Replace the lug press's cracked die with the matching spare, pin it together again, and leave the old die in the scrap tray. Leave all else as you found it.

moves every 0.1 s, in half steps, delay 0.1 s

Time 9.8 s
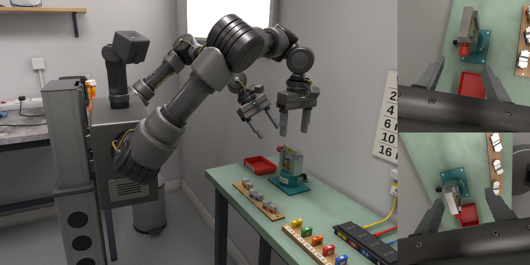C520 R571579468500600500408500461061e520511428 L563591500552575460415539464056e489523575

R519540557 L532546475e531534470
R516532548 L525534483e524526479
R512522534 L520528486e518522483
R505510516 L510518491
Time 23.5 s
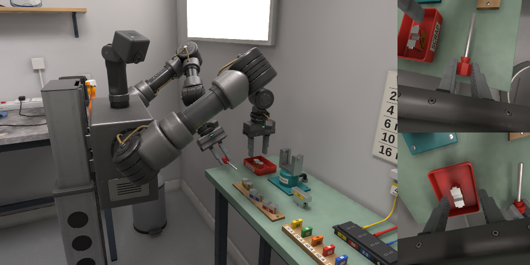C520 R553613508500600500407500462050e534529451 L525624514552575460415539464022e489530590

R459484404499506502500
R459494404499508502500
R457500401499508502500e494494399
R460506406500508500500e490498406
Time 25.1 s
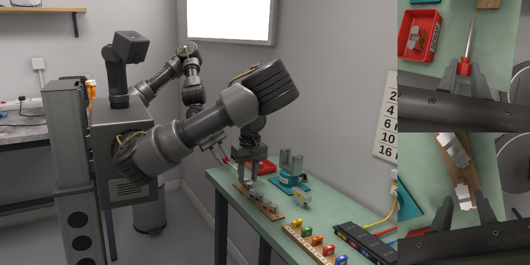C520 R539624475500600500405500470037e538533416 L525624514552576460415539465022e489530590

R498518499
hold
hold
R500498500498500499463
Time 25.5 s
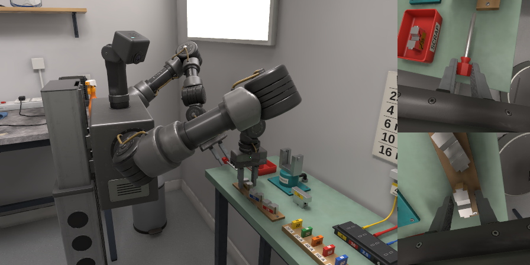C520 R539628475500600500405500470037e540536417 L525624514552576460415539465022e489530590

hold
R499500502500500500500
hold
R500500500
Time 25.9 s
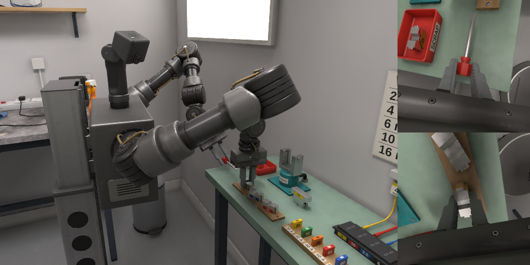C520 R539627475500600500405500470020e540535417 L525624514552576460415539465022e489530590

Re497494501
hold
hold
hold
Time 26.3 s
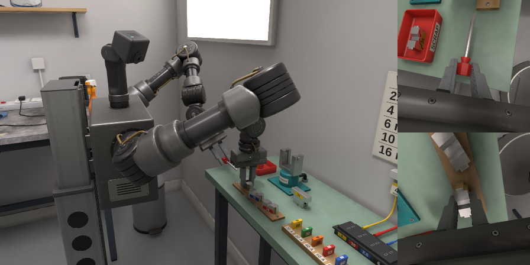C520 R539627475500600500405500470020e539535417 L525624514552576460415539465022e489530590

R500474500
R502444501
R510418501500498500500
R520408503500496500500
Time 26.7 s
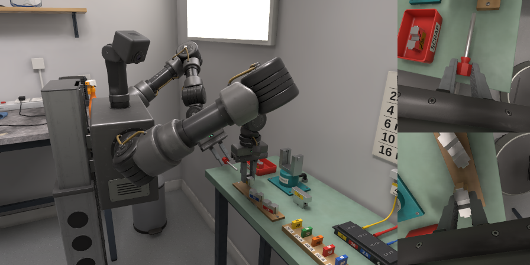C520 R539620475500600500405500470020e537532416 L525624514552576460415539465022e489530590

R539410505500494500500e464454500
R557418507500492500500e466456514
R569426509500492500500e463450530
R575430510501492498500e467456542
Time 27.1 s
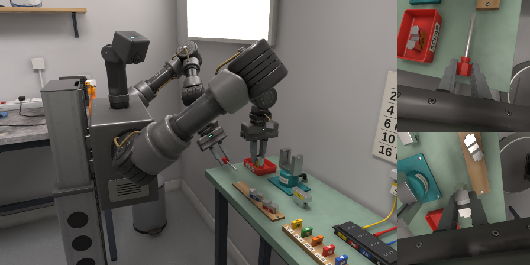C520 R548603476499600500406499466020e530523416 L525624514552576460415539465022e489530590

R582442513499494497500e480472552
R588458515499494497500e495488564
R587482517e509502568
R580502519e516516565
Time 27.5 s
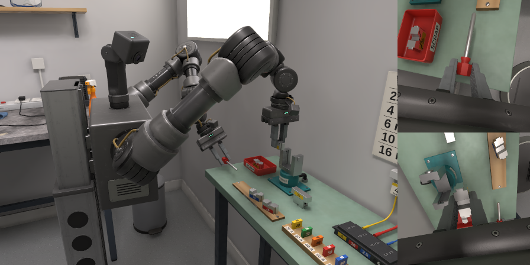C520 R565592478500600500408500461020e526516426 L525624514552576460415539464022e489530590

R556518515e519522544
R533524509e516520522
R512518502e511512506
Re504504501
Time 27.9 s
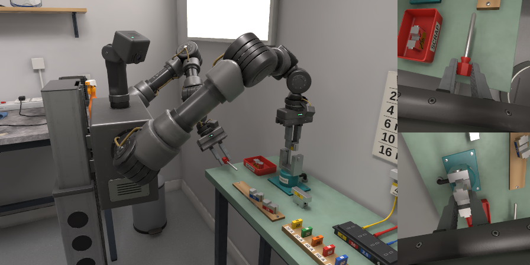C520 R575595481500600500408500461020e529520436 L525624514552576460415539465022e489530590

hold
hold
hold
R500506500
R500514500
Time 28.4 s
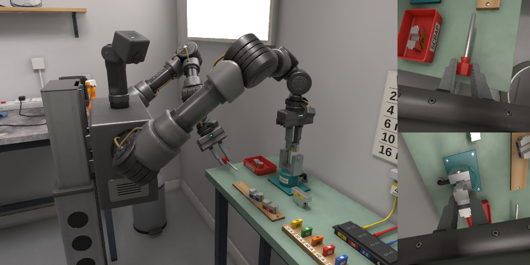C520 R576596481500600500408500461020e530520436 L525624514552576460415539465022e489530590

R499522502
R499522502
R497514501
hold
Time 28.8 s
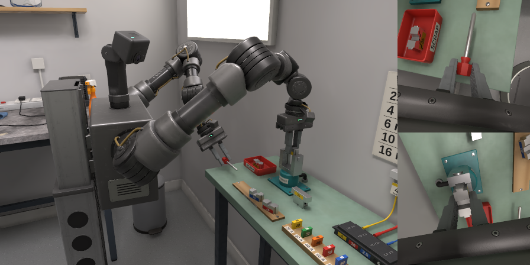C520 R576600481500600500408500461020e531522435 L525624514552576460415539465022e489530590

R498498499502500501500
hold
hold
R500516500
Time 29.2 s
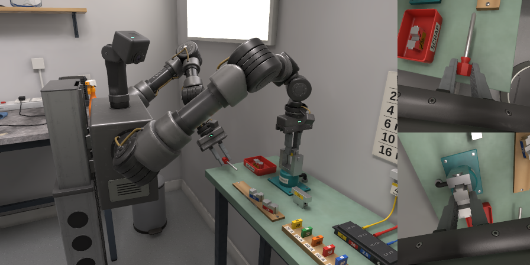C520 R576600481500600501408500461020e532523434 L525624514552576460415539465022e489530590

R500536500
R500548500
R500546500
R498536499
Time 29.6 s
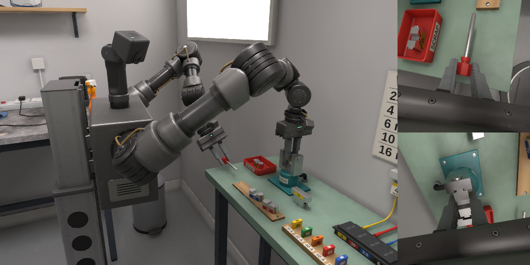C520 R576606481500600500408500461020e534526433 L525624514552576460415539465022e489530590

R498526499500500500522
R500514500
hold
hold
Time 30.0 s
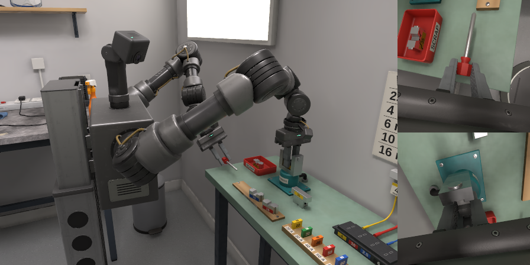C520 R576612481500600501408500461025e537529432 L525624514552576460415539465022e489530590

hold
R498498499
hold
hold
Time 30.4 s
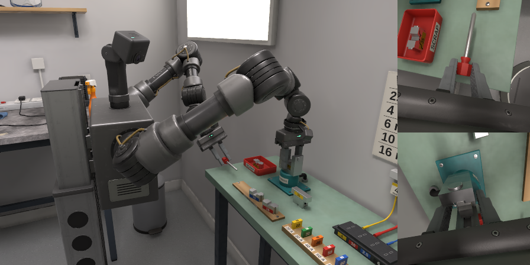C520 R576613481500600500408500461042e537529432 L525624514552576460415539465022e489530590

hold
R500476500
R500450500
R499430502e470460515
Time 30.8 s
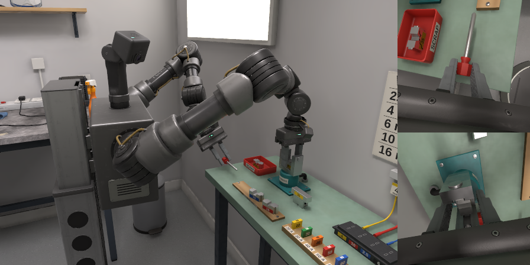C520 R576610481500600500408500461042e536529432 L525624514552576460415539465022e489530590

R498426499
R499426489
R500436470498500499508
R502462439
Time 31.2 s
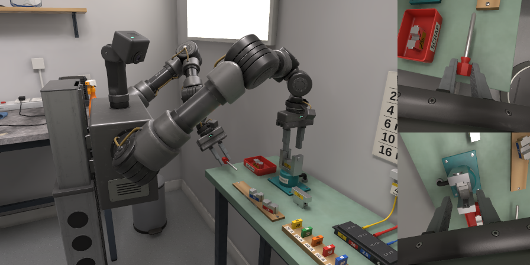C520 R576595480500600501408500461042e530521435 L525624514552575460415539464022e489530590

R500488411500500500500
R502512395
R502526393e494506411
R502552414
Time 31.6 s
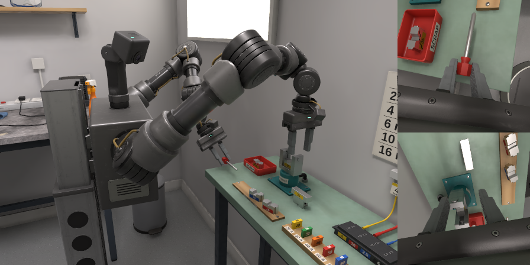C520 R576593462500600500408500461050e528518422 L525624514552576460415539465022e489530590

R498574442
R499578472
R501566490
R500536500
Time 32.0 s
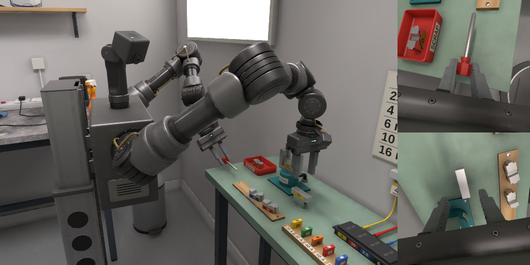C520 R576607451500600500408500461050e530524409 L525624514552576460415539465022e489530590

R497512501
hold
hold
hold
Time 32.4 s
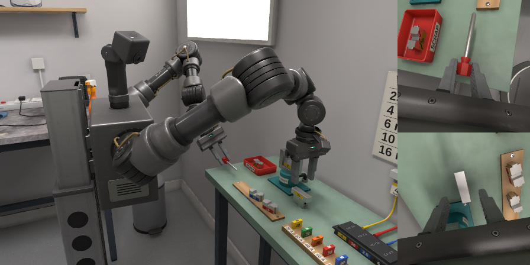C520 R576610451500600500408500461050e532527408 L525624514552575460415539465022e489530590

R502522501500500500487
R502544501e522534491
R500558500e527542488
R501558498
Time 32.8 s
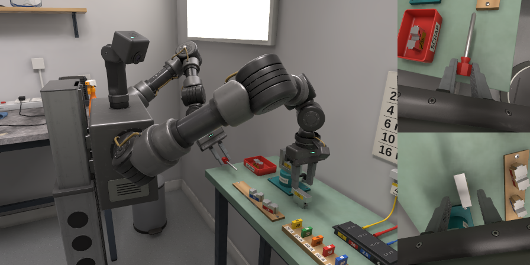C520 R576616451500600500408500461038e534530407 L525624514552575460415539464022e489530590

R500548500500498500500
R499534502
R499518502e510520495
hold
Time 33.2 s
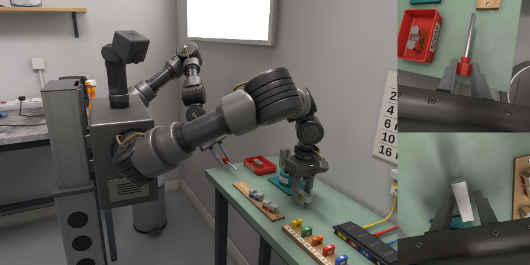C520 R576625451500600500408500461037e537536406 L525624514552576460415539465022e489530590

hold
R500498500500500500463
hold
hold
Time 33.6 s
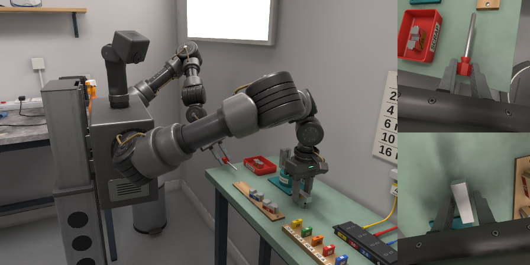C520 R576625451500600500408500461026e538538405 L525624514552576460415539465022e489530590

R500500500
hold
hold
R500472500 L502478501
R500440500 L508456501
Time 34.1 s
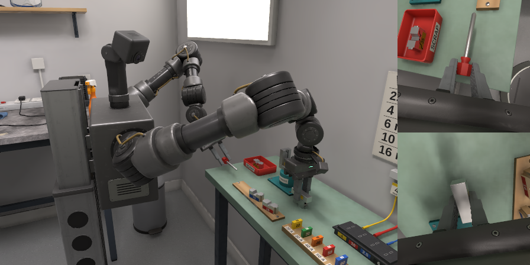C520 R576625451500600500408500461020e538538405 L525624514552576460415539465022e489530590

R499406502 L522438503
R497392501 L538438507
R499388504e463440523 L560450510e480490514
R499394510500502500500e458434536 L576466511e497504509
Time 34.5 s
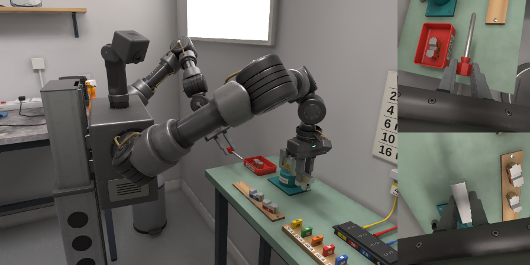C520 R576607451500600500408500461020e534530407 L531612514552576460415539465022e483525592

R500406530e460436556 L585476512e507512504
R499422552e472450571 L587478512e515516501
R498452580e491476582 L584480514e516516497
R499478597e503494584 L581480511e518514491
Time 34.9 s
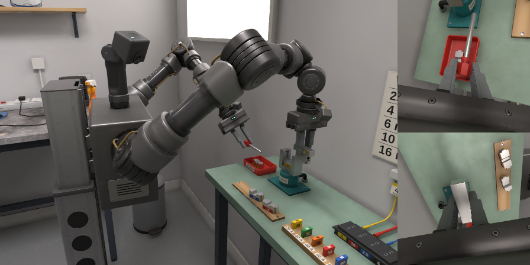C520 R576589459500600500408500461020e526518417 L548607517551576460415539465022e484526593

R498500599e508504583 L568484500e519510481
R498504592 L553488486
R497512564 L534492475
R496516537 L522494472
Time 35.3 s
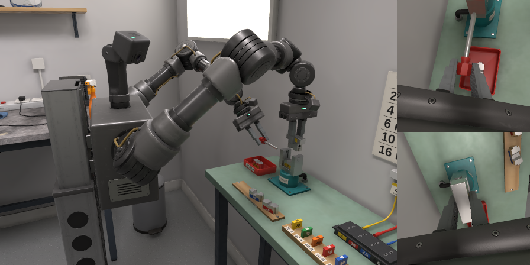C520 R576589478500600500408500461020e527518434 L561604516551576460415539465022e488529590

R498514512 L509498480
R499504502 L503500491
hold
hold
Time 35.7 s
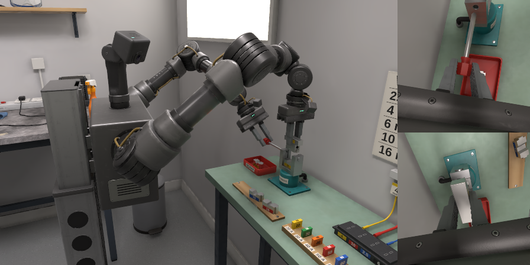C520 R576592481500600500408500461020e529520437 L564604513552576460415539465022e490529586

hold
hold
hold
hold
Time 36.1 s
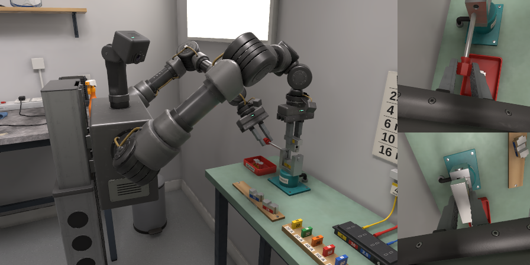C520 R576592481500600500408500461020e529520437 L564604513552576460415539465022e490529586

R498496499
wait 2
R498506499
R498516499
R498526499
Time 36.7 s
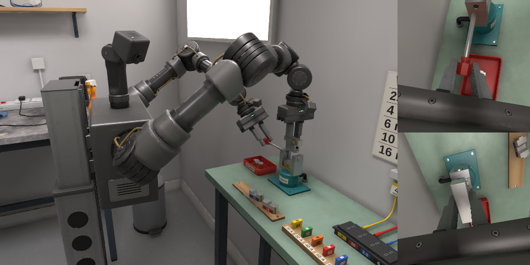C520 R576593481500600500408500461020e529520437 L564604513552576460415539465022e490529586

R500530500
R500534500
R500534500500500500522
R498520499
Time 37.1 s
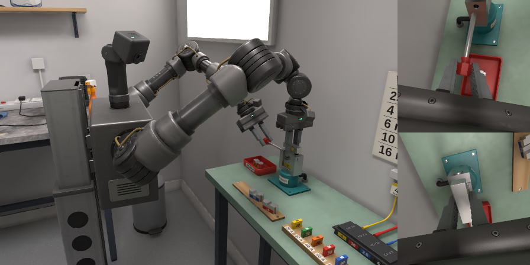C520 R576599481500600500408500461020e532523435 L564604513552576460415539464022e490529586

hold
hold
hold
hold
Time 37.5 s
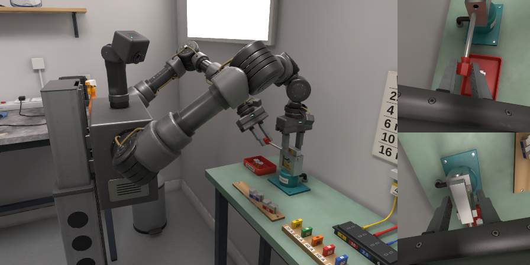C520 R576601481500600500408500461042e533524434 L563604513552576460415539464022e490529586

hold
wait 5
R500474500 L503500491
R501450498 L506500481
R497432484 L508498475
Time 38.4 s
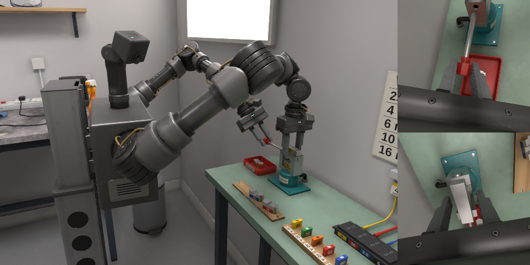C520 R576600481500600500408500461042e533524434 L564604512552576460415539464022e490529586

R493430466500500500518e460456495 L509498473
R490434444e456454473 L513498468
R487446426e463462454 L515500463
R486454417 L517498457
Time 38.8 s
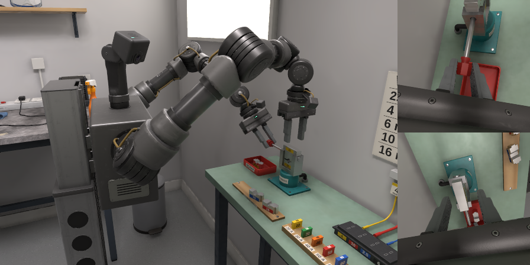C520 R575586475500600500408500461051e525516433 L566604507552576460415539465022e493530581

R487458420e462468451 L520500452
R488466437e462470468 L520500452
R490474454e471478480 L517498457
R495486477 L513498467
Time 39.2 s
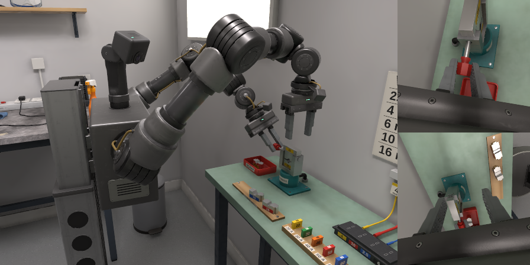C520 R572577459500600501408500461060e518509423 L570604497552576460415539465022e496531572

R499496491 L511500474
hold
L501500496
hold
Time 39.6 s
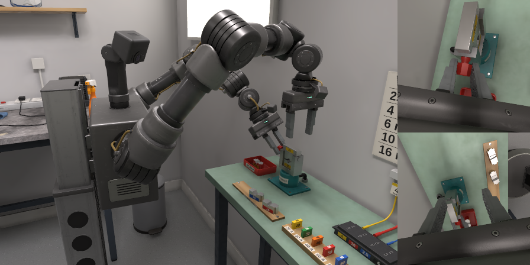C520 R571576456500600500408500461060e516508421 L572604493552576460415539464022e498532567

hold
hold
hold
R501500498
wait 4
L500500500498500499528
hold
hold
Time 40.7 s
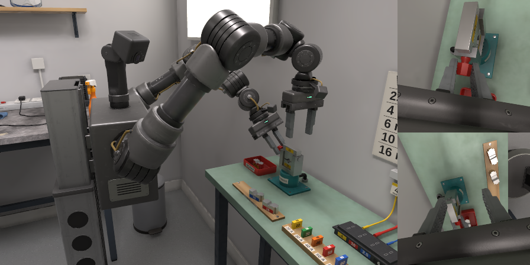C520 R571576456500600500408500461060e516508421 L572604493552576460415539464022e498532567

R500500500
hold
hold
L497496503
